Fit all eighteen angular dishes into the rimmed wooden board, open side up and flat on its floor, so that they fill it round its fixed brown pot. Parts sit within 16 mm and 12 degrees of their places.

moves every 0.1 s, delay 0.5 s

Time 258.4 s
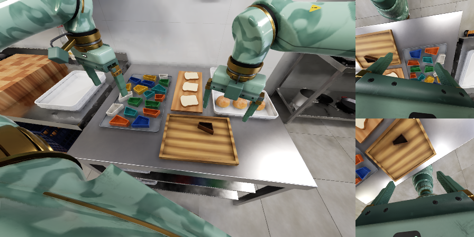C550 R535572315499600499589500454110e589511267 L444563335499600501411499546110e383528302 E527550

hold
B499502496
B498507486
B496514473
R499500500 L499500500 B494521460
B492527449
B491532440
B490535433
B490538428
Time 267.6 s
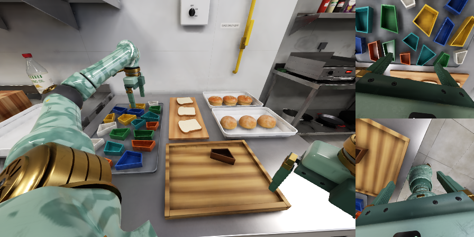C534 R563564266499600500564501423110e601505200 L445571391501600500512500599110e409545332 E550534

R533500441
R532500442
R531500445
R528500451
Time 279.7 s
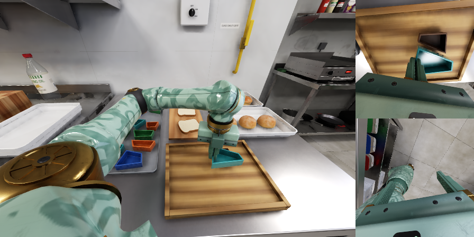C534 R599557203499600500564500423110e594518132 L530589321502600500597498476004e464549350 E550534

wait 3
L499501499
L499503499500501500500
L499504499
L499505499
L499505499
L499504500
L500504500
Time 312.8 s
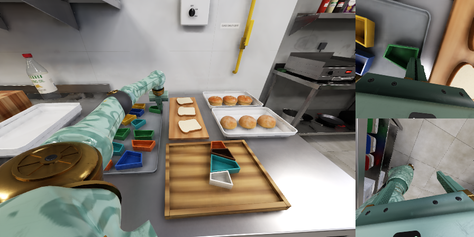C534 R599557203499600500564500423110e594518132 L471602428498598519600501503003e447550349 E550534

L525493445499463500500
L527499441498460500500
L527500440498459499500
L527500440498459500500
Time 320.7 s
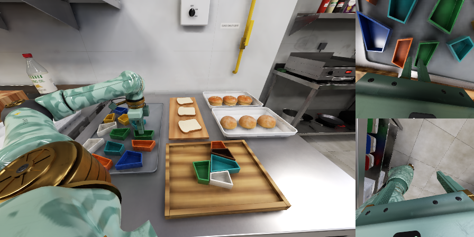C534 R599557203499600500564500423110e594518132 L459593360500600499494501600015e398547321 E550534

L499504500
L499509501
L499514501
L499516501
L499515500
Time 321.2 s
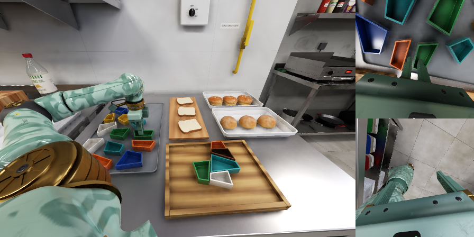C534 R599557203499600500564500423110e594518132 L458593360500600500494500600015e398547321 E550534

L499512499
L500507499
L500503500
L500501500
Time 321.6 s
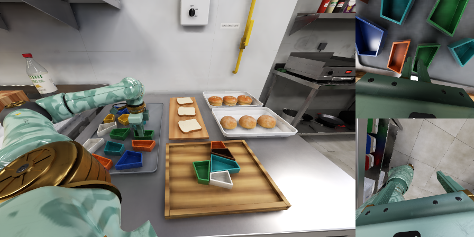C534 R599557203499600500564500423110e594518132 L458599360499600500494500600015e398548320 E550534

L500500500500500500485
hold
hold
hold
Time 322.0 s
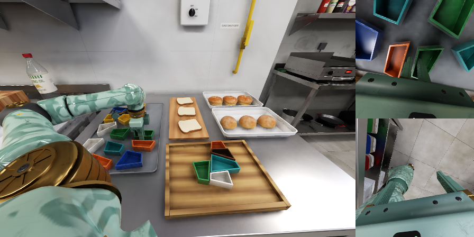C534 R599557203499600500564500423110e594518132 L458603360499600500494500600015e398548320 E550534

L500499500
L500494500
L500486500
L503475499500498500500
L510466497500493500500e506497508
L524468495500484501500
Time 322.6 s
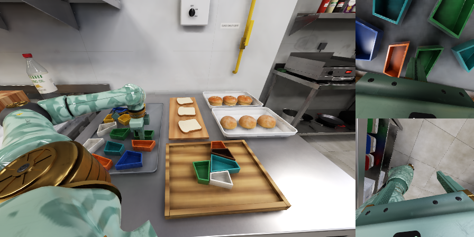C534 R599557203499600500564500423110e594518132 L458603360499600500494500600003e398548320 E550534

L539475493500475501500
L552486490499467500500
L560494488499462500500
L563498487500459500500
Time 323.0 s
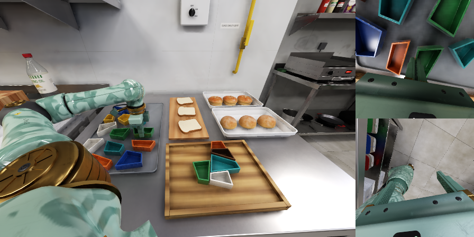C534 R599557203499600500564500423110e594518132 L459595360500600500491500600003e399547322 E550534

L564499487500458499500
L564499487500458499500
L564499487500458499500e558489521
L564499488501458500500
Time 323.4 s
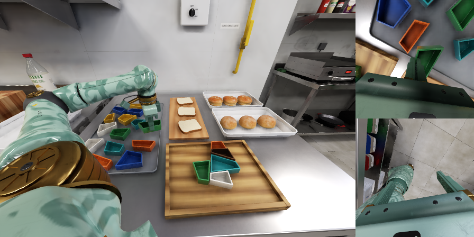C534 R599557203499600500564500423110e594518132 L478586357499600500452500588003e413543335 E550534

L564498488501459500500
L565499488501464499500
L564499488501471499500
L563499488501481499500
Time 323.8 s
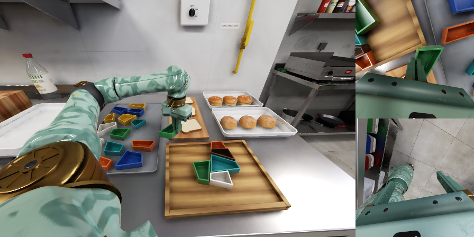C534 R599557203500600500564500423110e594518132 L506586351499600499409500542003e438540347 E550534

L561498489501489499500
L551499491
L538501493
L522502497
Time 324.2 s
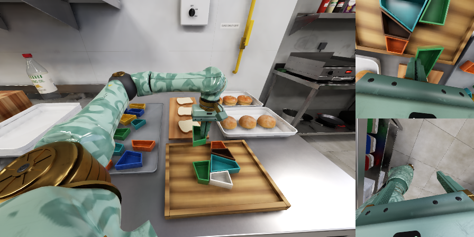C534 R599557203500600500564500423110e594518132 L534586345499600499401499487003e466534349 E550534

L509502500
L502501501
hold
hold
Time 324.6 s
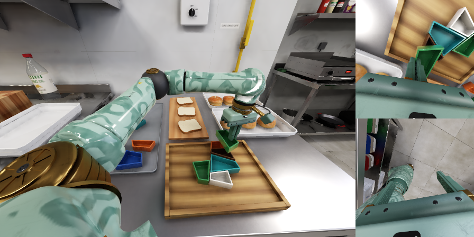C534 R599557203499600500564500423110e594518132 L558586341499600499404498472003e487533344 E550534

hold
hold
hold
hold
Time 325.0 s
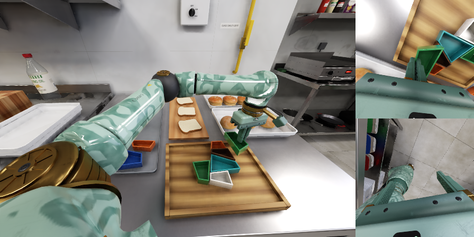C534 R599557203499600500564500423110e594518132 L562588340500600500404500473003e490534343 E550534

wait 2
L500501500
L501503499
L501504499
L501504500500499501500
L500504500
L500504499
L500504500
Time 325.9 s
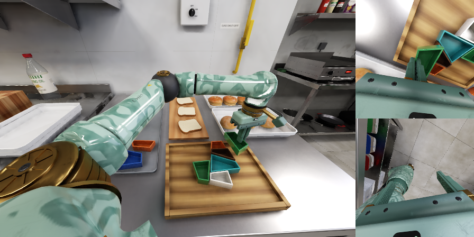C534 R599557203499600500564500423110e594518132 L563588340500600500404500473003e490534343 E550534

L500504500
L500504499
L499505499
L498505499
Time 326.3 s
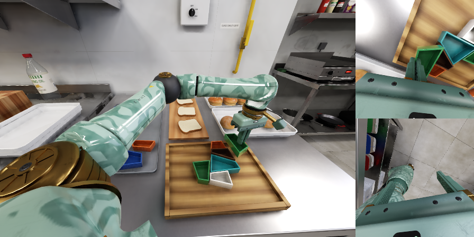C534 R599557203499600500564500423110e594518132 L563591340499600500404499472003e491535343 E550534

L498504499
L498503499
L497504499
L498504500
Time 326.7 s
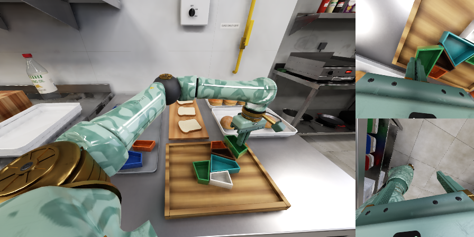C534 R599557203499600500564500423110e594518132 L563593340499600500404499472003e491536343 E550534

L499504500
L499504500
L499505500
L500505500
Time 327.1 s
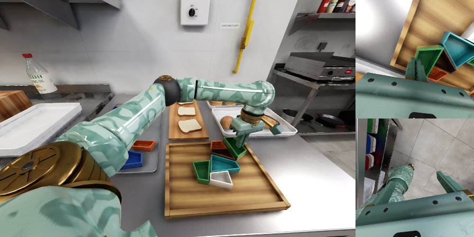C534 R599557203499600500564500423110e594518132 L562595340499600500404499472003e490538343 E550534

L500504500
L500504500
L499504500
L499503500
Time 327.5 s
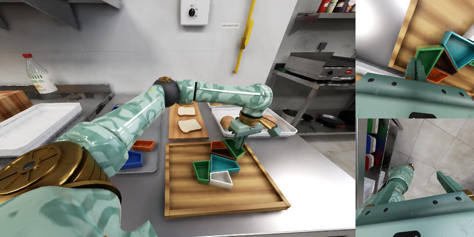C534 R599557203499600500564500423110e594518132 L562597340499600500404499472003e490539343 E550534

hold
hold
hold
L500501500500500500510
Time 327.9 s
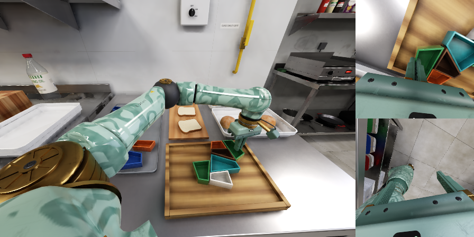C534 R599557203499600500564500423110e594518132 L562600340499600500404499472003e490540343 E550534

L500501500500500500508
hold
hold
L499496499
L499490499
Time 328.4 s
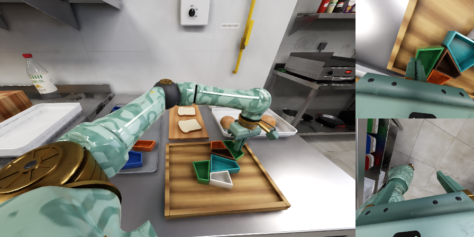C534 R599557203499600500564500423110e594518132 L562600340498600500404498472006e491540343 E550534

L494484502500504500500
L486478505500509500500
L473480509500518500504
L457488514500528500500
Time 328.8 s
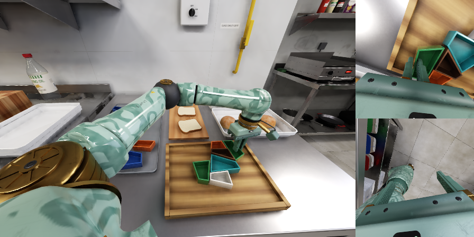C534 R599557203499600500564500423110e594518132 L562600340498600500404498472011e490540343 E550534

L445495518500536500500
L439499520500540500500
L438500520500541500500
L437500520500542501500
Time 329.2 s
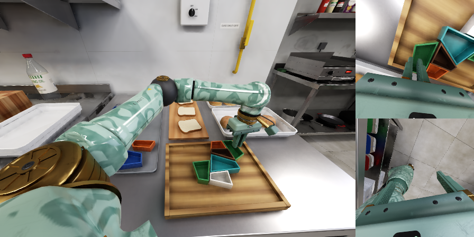C534 R599557203499600500564500423110e594518132 L558593341499600501402499482013e484537346 E550534

L437500521500542501500
L437500521500542501500
L437500520500542501500
L437500520500541501500
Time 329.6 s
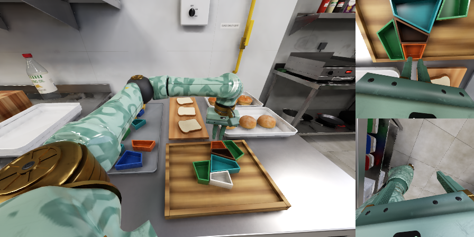C534 R599557203499600500564500423110e594518132 L534591349500600501406500535015e458541350 E550534

L437501521500536501500
L437501521500528501500
L437500521500519501500
L437500521500509501500
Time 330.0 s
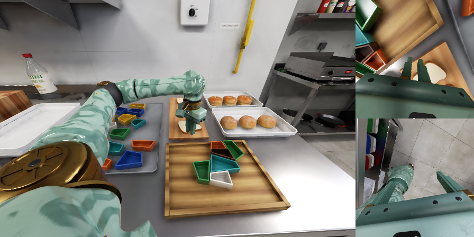C534 R599557203499600500564500423110e594518132 L507591358501600501445499584015e433544345 E550534

L437500521
L437500521
L437499521
L438499521e484500482
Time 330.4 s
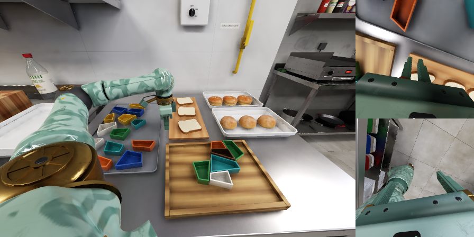C534 R599557203499600500564500423110e594518132 L480591368501600501491499600015e412543334 E550534

L438500521e488504486
L438500521e492504490
L438500521e496503495
L438500521
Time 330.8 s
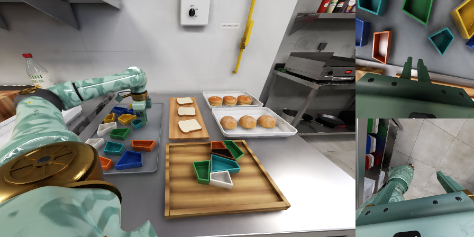C534 R599557203499600500564500423110e594518132 L453591377501600500496500600015e401540324 E550534

L445500519
L456501515
L471504511
L486506506
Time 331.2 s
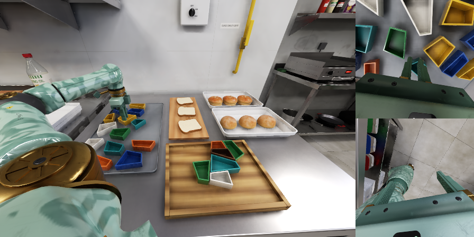C534 R599557203499600500564500423110e594518132 L425590386501600500496500600015e397541319 E550534

L496505503
L499503501
hold
hold
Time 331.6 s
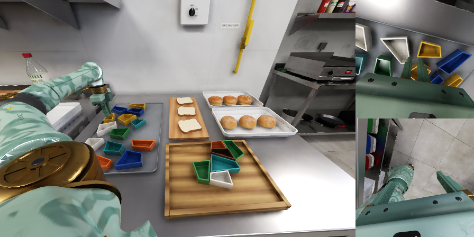C534 R599557203499600500564500423110e594518132 L403591393501600499496501600015e398542321 E550534

hold
L500499500500501500500
hold
hold
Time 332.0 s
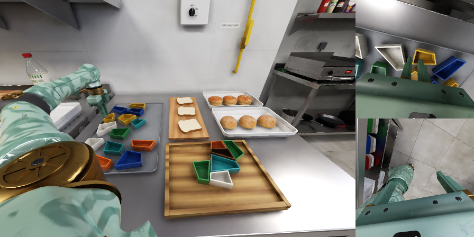C534 R599557203499600500564500423110e594518132 L401593394500600500496500600015e399542321 E550534

L500504499
L501510499
L500514499500500501500
L500516499
L500515499
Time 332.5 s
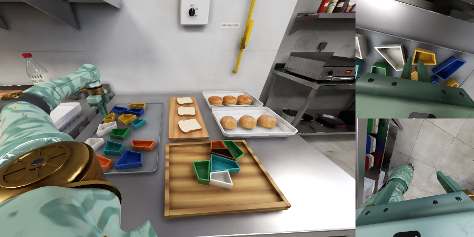C534 R599557203499600500564500423110e594518132 L401593394500600500496500600015e399542322 E550534

L500512500
L500507500
L499503500
L499501500
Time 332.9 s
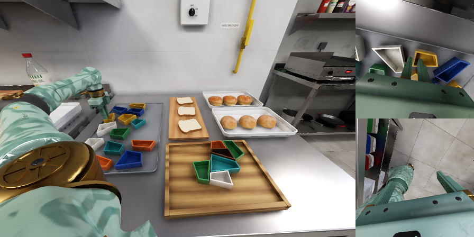C534 R599557203499600500564500423110e594518132 L401598394499600500497500600015e398543321 E550534

L500500499500500500485
hold
hold
hold
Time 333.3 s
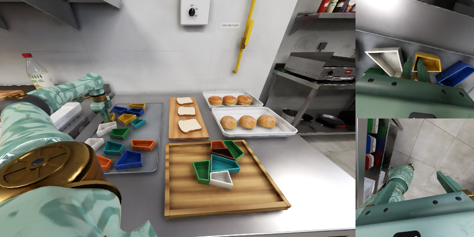C534 R599557203499600500564500423110e594518132 L401602394499600500497500600015e399543321 E550534

L500499500
L500494500
L500487500
L503476499500502500500e499500498
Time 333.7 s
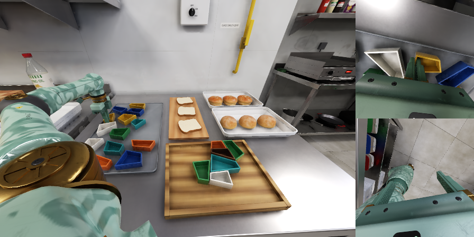C534 R599557203499600500564500423110e594518132 L401603394499600500497500600003e398543321 E550534

L509468497500506500500e499499499
L522469494500514500500e499498499
L535475490499523500500
L549484487499532500500
L558493484500538500500
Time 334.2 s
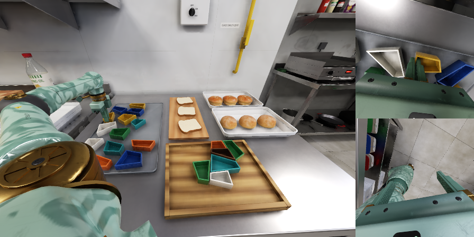C534 R599557203499600500564500423110e594518132 L401599393499600500497500600003e398543321 E550534

L561499483500540499500
L562500483499541499500
L563500483499541499500
L563500483499541499500
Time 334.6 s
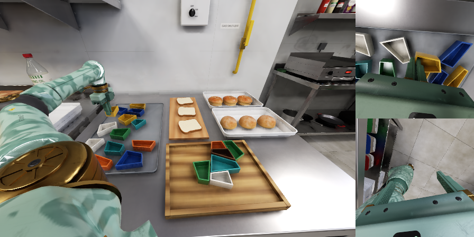C534 R599557203499600500564500423110e594518132 L413587391499600500523500597003e398542321 E550534

L563500482500541499500
L563500482500541499500
L562499483500541499500
L562500483499540500500
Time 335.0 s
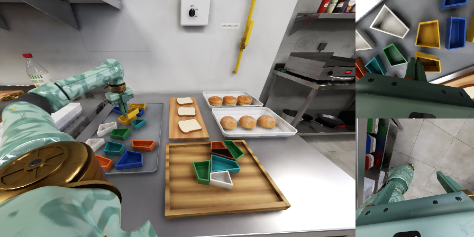C534 R599557203499600500564500423110e594518132 L439586384499600501574501567003e401542325 E550534

L562500483499540500500
L561500483500540499500e539498523
L561499483500540499500
L561498484500540499500
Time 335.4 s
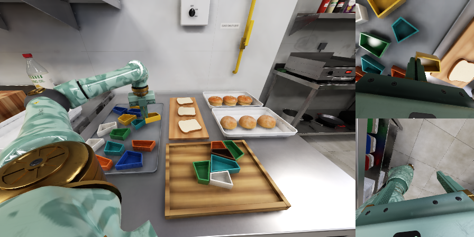C534 R599557203499600500564500423110e594518132 L467586377499600501599500511003e412542334 E550534

L561499484500540499500
L561500484500540499500
L561500483500539499500
L561499483500536499500
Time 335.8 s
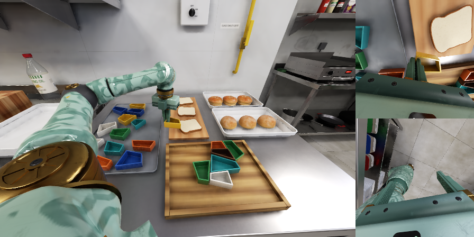C534 R599557203499600500564500423110e594518132 L493586370499600500588501452003e430542344 E550534

L561499484500528499500
L561499484500520499500
L561499484501511499500
L558500485
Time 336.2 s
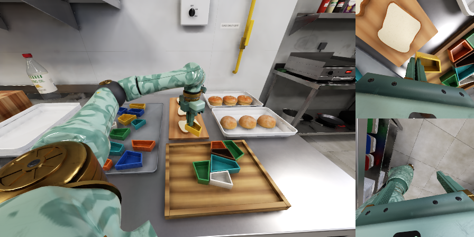C534 R599557203499600500564500423110e594518132 L520586363499600500545500410003e454543350 E550534

L547500488e545496484
L535501491
L520502496
L508504499
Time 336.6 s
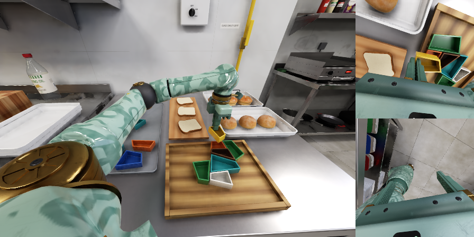C534 R599557203499600500564500423110e594518132 L547586355499600499507499400003e480544347 E550534

hold
hold
hold
hold
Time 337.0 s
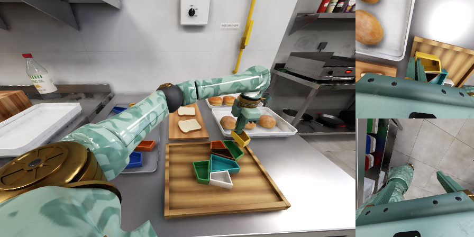C534 R599557203499600500564500423110e594518132 L566587350499600500506500400003e496543341 E550534

hold
hold
hold
hold
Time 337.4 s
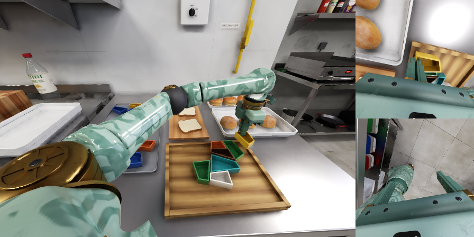C534 R599557203499600500564500423110e594518132 L567588350500600500507500400003e496544341 E550534

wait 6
L499501500499500499500
L500503499
L500504499499500500500
L500504499
L500504499
L501505499
L501505499499500500500
L500504499
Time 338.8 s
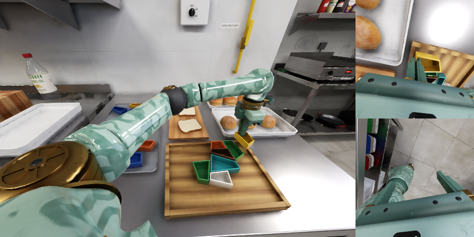C534 R599557203499600500564500423110e594518132 L567589350500600499507499400003e496545341 E550534

L499504499
L499504500
L498504500
L498504499
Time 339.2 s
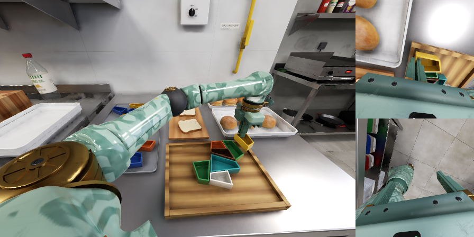C534 R599557203499600500564500423110e594518132 L567591350500600499507499400003e496546341 E550534

L497504499
L497504499
L498504499
L499504499
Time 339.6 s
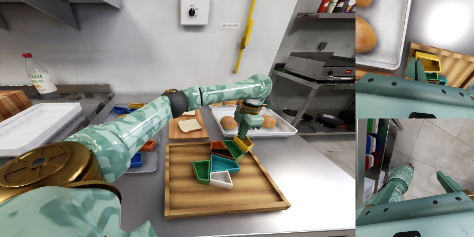C534 R599557203499600500564500423110e594518132 L567593350500600498507498400003e496547341 E550534

L499504500
L499505500
L500505500
L500504500
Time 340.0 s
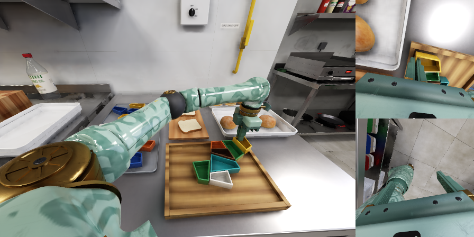C534 R599557203499600500564500423110e594518132 L566595350500600498507498400003e495549341 E550534

L500504500
L500504500
L500503500
hold
